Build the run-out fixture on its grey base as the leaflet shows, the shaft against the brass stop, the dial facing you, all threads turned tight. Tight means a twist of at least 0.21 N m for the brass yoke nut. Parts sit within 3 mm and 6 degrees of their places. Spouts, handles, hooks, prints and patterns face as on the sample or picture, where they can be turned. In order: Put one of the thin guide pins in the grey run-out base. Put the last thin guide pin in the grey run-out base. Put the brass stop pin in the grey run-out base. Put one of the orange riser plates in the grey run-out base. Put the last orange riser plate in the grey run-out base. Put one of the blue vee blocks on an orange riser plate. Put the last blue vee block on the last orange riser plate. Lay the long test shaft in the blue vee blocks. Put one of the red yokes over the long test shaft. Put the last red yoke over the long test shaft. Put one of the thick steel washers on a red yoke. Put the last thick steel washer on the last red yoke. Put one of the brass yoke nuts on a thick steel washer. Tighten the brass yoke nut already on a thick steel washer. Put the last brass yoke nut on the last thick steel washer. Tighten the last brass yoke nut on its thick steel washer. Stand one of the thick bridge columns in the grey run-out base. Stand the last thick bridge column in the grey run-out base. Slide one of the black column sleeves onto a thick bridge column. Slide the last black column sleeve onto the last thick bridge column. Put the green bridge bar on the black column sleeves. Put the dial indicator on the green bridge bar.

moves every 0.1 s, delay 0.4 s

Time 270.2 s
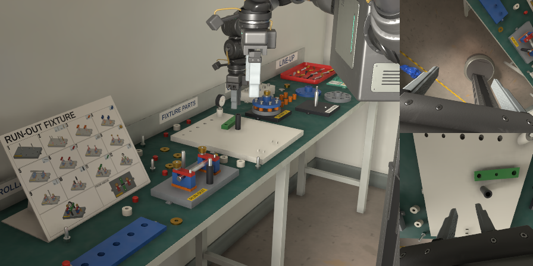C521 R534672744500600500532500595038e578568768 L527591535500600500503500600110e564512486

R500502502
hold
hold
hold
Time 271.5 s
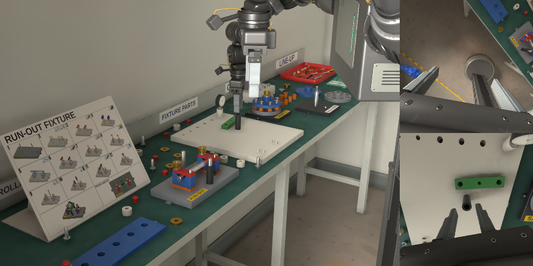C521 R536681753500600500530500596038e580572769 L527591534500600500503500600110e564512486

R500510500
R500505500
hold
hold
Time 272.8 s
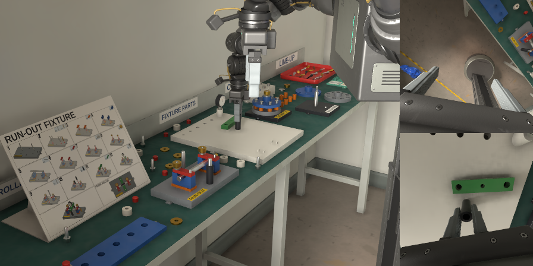C521 R536690753500600500530500596021e577576767 L527591534500600500503500600110e564512486

R499487498
R495477490
R491469481
R485469468500501500500
R480474459
R476481452500501500500
R476486451500501500500
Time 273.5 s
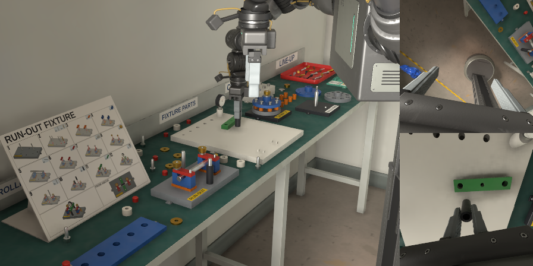C521 R535683750500600500530500596021e578573768 L527591535500600500503500600110e564512486

R477490451500502499500e460495477
R476491450
R476491451500501500500
R477491450499501500500
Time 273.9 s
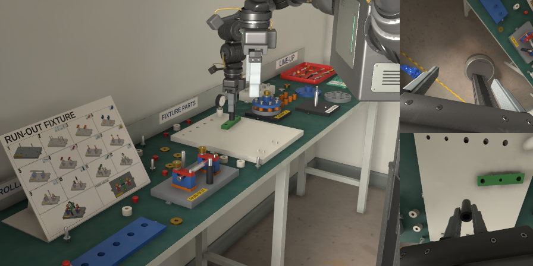C521 R527673734500600500531500595021e566571763 L527591534500600500503500600110e564512486

R477492450
R476492450500501500500
R476492450500502500500
R476492450e468496459
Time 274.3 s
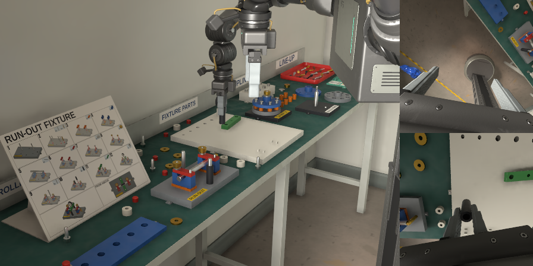C521 R517670714500600500533500594021e550569751 L527591534500600500503500600110e565513486

R476492450500501501500e471495458
R476491451500501501500e472496456
R477492451e475498455
R476491451500502500500
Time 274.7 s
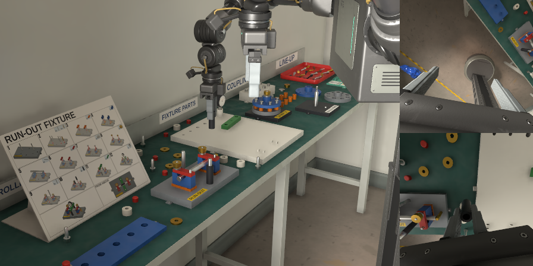C521 R507667693501600500535500594021e536569735 L527591534500600500503500600110e564512486

R476493450
R477495450
R479500455500501501500
R482505462
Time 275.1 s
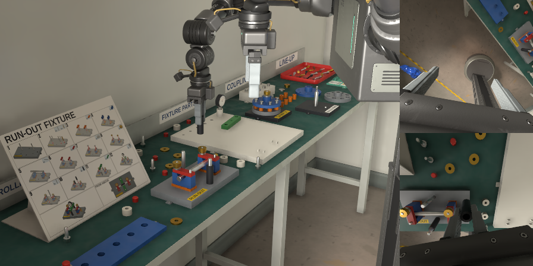C521 R497664673500600500536500593021e525568717 L527591534500600500503500600110e564512486

R489510478500501501500
R496512492500501500500
R500509500
hold
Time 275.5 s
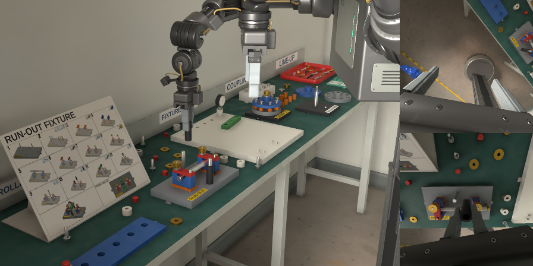C521 R488663654500600500538500592021e520569697 L527591534500600500503500600110e564512486

hold
hold
hold
R500500500
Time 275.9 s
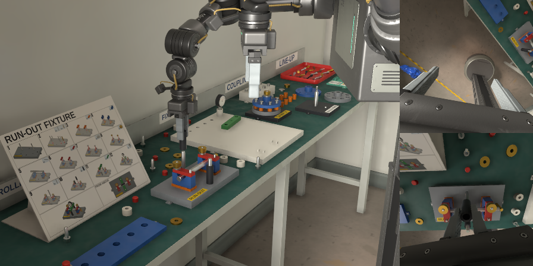C521 R486667650500600500539500592021e519572694 L527591534500600500503500600110e564512486

R500502501
R500503501
R500504500
R500505500
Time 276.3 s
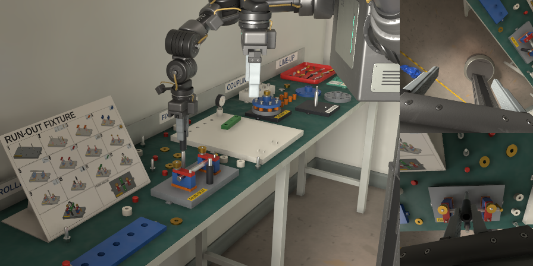C521 R486667650500600500539500592021e519572694 L527591534500600500503500600110e564512486

R501506500
R501506500
hold
R500501500
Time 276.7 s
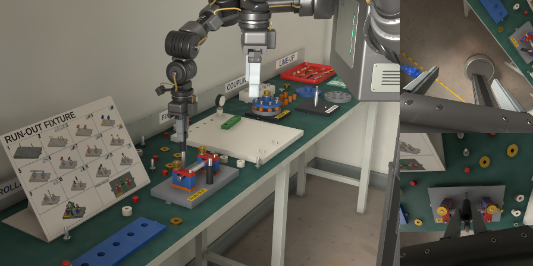C521 R486668650500600500539500592021e519573694 L527591534500600500503500600110e564512486

hold
hold
R500508500
R500517500
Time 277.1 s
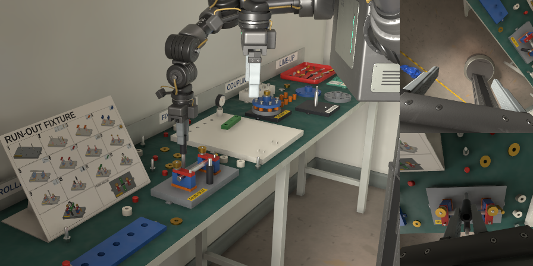C521 R486670650500600500539500592021e519574694 L527591534500600500503500600110e564512486

R501524500
R500525500
R500526500
R500523500
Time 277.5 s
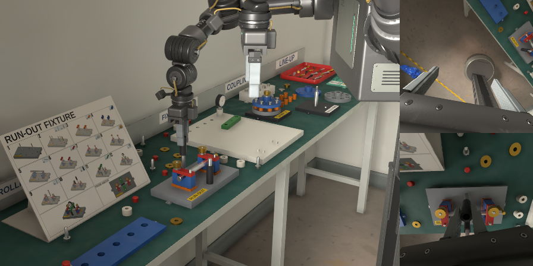C521 R486674650500600500539500592021e520577693 L527591534500600500503500600110e564512486

R501519500
R501516500
R500511500
R500506500500500500513
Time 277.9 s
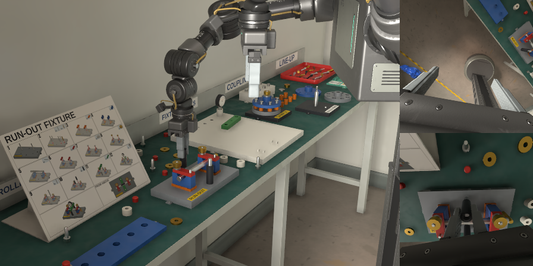C521 R486684650500600500539500592021e520584690 L527591534500600500503500600110e564512486

R500502500
hold
hold
hold
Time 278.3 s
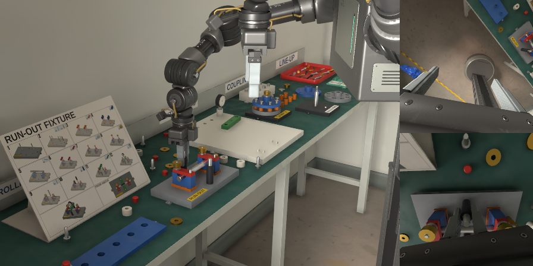C521 R486689650500600500539500592021e521587689 L527591534500600500503500600110e564512486

hold
hold
hold
R500499501
R500494501
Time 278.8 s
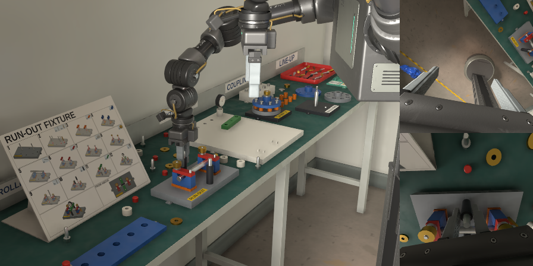C521 R486689650500600500539500592034e521587689 L527591534500600500503500600110e564512486

R500485500
R500470500e497477509
R502459502500501500510e497468514
R504451510500508500500
R509452521500515500500
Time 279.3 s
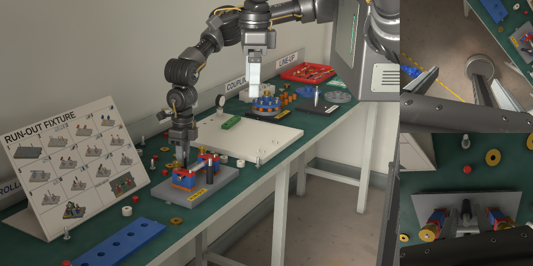C521 R486686650500600500539500592034e521586690 L527591534500600500503500600110e564512486

R514463535500519500500
R518478547499519499500e512483551
R520493554499519499500e516487552
R521502555500520499500e519493549
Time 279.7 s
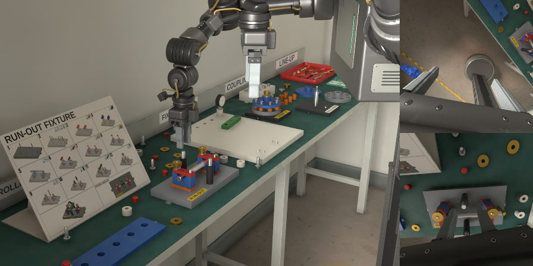C521 R488668654499600500548500588044e520573699 L527591534500600500503500600110e564512486

R521507555500520499500
R521509554500519500500
R521510554500519500500
R522510555500519499500
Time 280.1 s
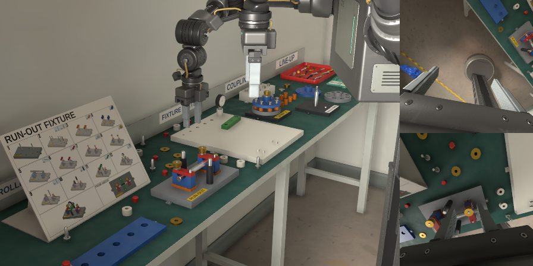C521 R496663675500600500570500571044e527568720 L527591535500600500503500600110e564512486

R521510555500520499500
R521510555500520500500
R521510554501519500500
R521510555501519500500
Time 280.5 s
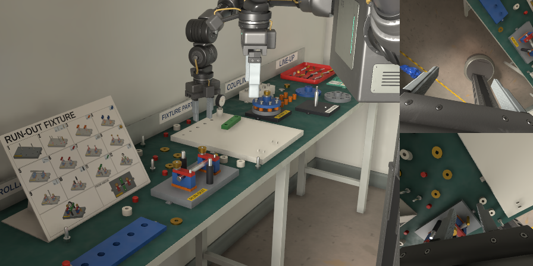C521 R504667696500600500587500550044e539570739 L527591534500600500503500600110e565513486

R520509554500519500500
R520510554500519500500
R521510555500519500500
R521510554500519500500
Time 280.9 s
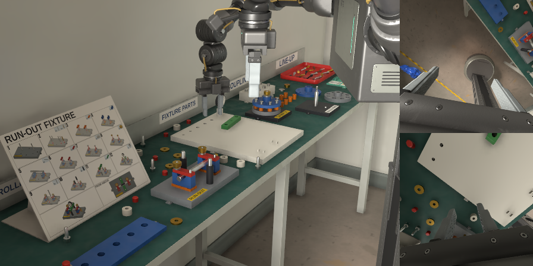C521 R513671719500600500597500524044e553573754 L527591534500600500503500600110e564513486

R521510553500519500500e532500517
R520511553501519500500e527499513
R519512549501519500500
R517514544500520500500
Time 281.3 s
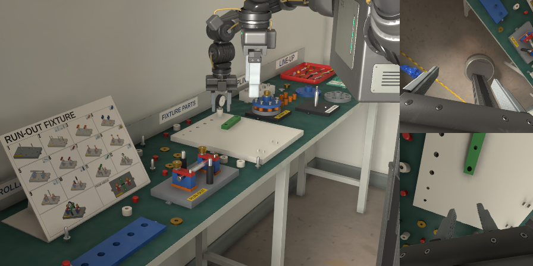C521 R521675741500600500600500497044e569575763 L527591535500600500503500600110e564513486

R512513531500520500500
R506511518500518500500
R502507507501512500500
R501502502
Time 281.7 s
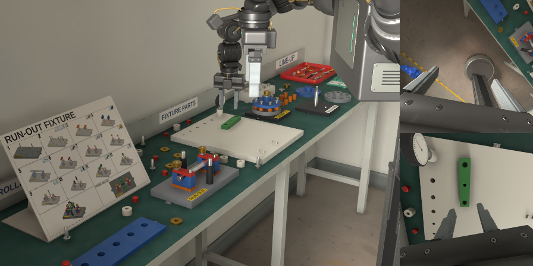C521 R529680761500600500595500470044e578575768 L527591534500600500503500600110e564512486

hold
hold
hold
R500503500
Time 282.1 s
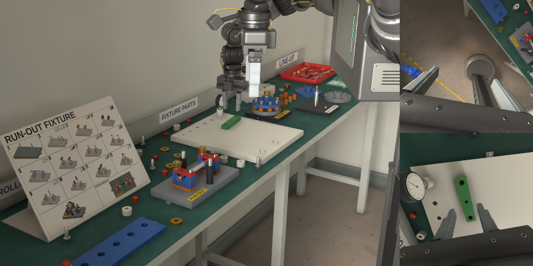C521 R531683766500600500588500453044e580577768 L527591535500600500503500600110e564512486

R500508499
R499515499
R499520499
R500523500
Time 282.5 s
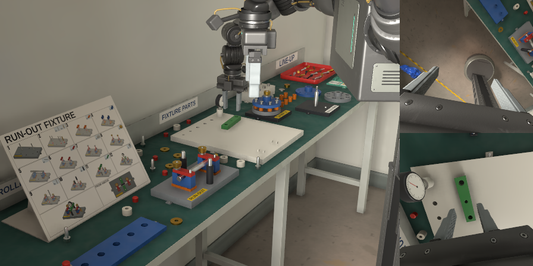C521 R531684766500600500589500454044e580577768 L527591534500600500503500600110e564512486

R500524500
R500520500
R500514500
R501508500
